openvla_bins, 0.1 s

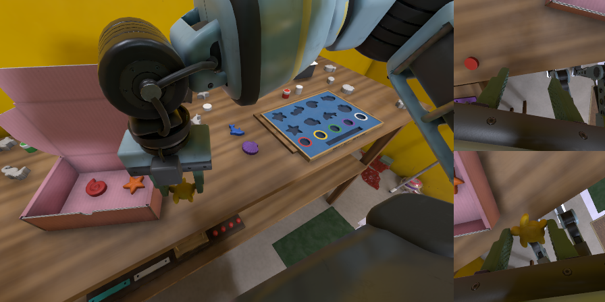R -79 63 326, 0 67 74, 99 -8 8, 50. L -380 150 213, 0 66 75, 100 -7 6, 57. Base. Head -24 48. Camera 405, 0 -67 -74

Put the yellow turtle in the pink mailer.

128 128 128 128 128 128 102 128 128 128 128 128 128 133 126 137 127 128 128
